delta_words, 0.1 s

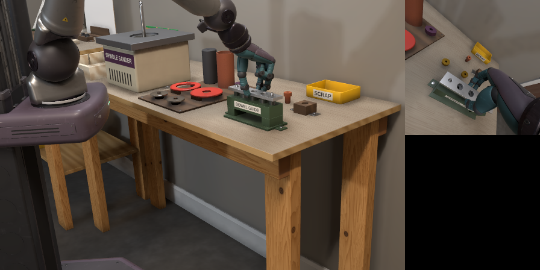R 112 338 1231, 0 100 0, 80 0 61, 29, tips 15 24 124, 24 68 125, 6 69 125, -10 43 56, -22 42 51. Base. Camera 421, -2 34 94, 100 6 0

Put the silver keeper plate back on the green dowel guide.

R down 3 away 1 close 15t500515496i499492498m500494498r500500500l500500500 B500500500
